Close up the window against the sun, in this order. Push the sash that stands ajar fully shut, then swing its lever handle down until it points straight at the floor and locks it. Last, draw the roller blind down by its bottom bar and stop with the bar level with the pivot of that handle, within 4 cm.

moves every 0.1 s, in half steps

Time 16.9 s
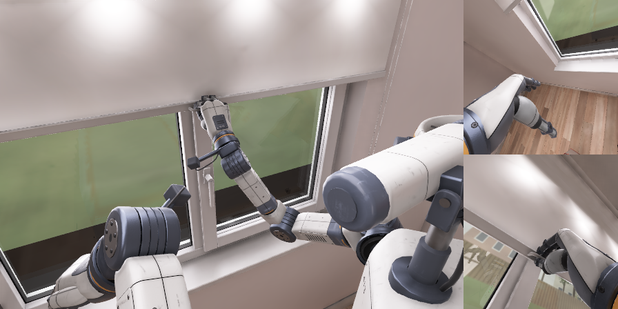C530 R475579451456514589495401513000t515541624i521553625m504553625r487557621l473549610e539651411 L454602317499600500594501466096t515512623i521394624m504394625r487393622l472396602e502581250

R498606495496500499500e545562486
R498604495496500499500e545558482
R498604495e545552480
R498604495497500497500
R497604497
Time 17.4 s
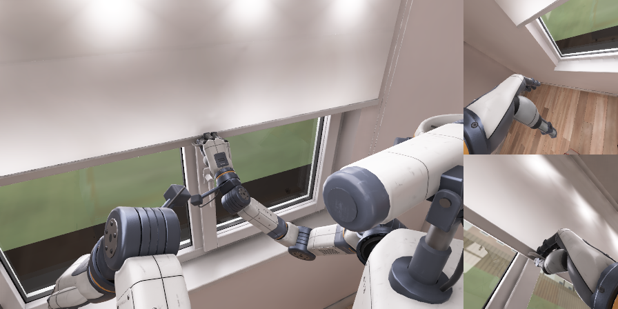C530 R475605451456516589494401515000t515541624i521553625m504553625r487557621l473549610e553666407 L454602317499600500594501466096t515512623i521394624m504394625r487393622l472396602e502581250

R497606497496502499500
R497610497497502497500e539530480
R497606497497500497500e537524486
R497606497e531520485
R497598497496500499500e522516485
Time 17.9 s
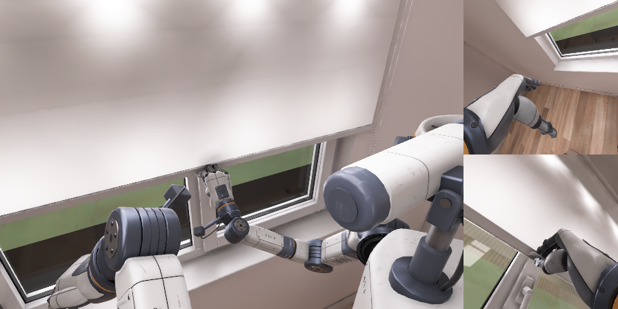C530 R475636451457519589492402517000t515541624i521553625m504553625r487557621l473549610e563674402 L454602317499600500594501466096t515512623i521394624m504394625r487393622l472396602e502582250

R497590497e515512486
R497576497497502497500e510508489
R499560497
R499538497
R497524497i499493497r501498499
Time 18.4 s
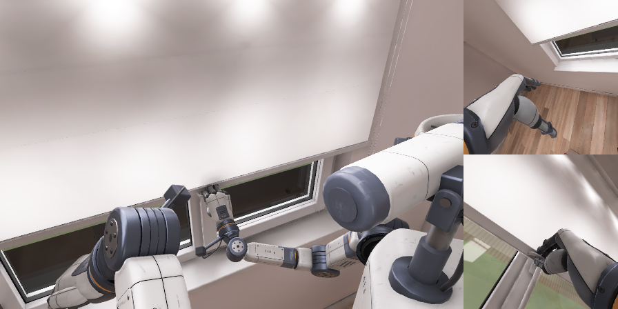C530 R475654451458521589490402518000t515541624i521553625m504553625r487557621l473549610e566676400 L454602317499600500594501466096t515512623i521394624m504394625r487393622l472396602e502581250

R497512497
hold
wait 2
R499500496t500506498i500497499m500497499r500499500
Rt501500500i500499500m500499500r500499500
R500500494t500498500i500502500m500502500r500502500l500502500
